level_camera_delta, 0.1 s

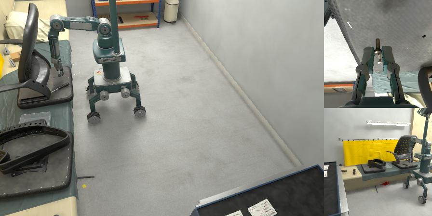R -862 1433 1618, -8 96 25, -95 0 -32, 10. Base. Camera 1569, 7 75 65, 100 -9 0

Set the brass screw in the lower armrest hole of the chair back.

R504500487496498498497 B500500500
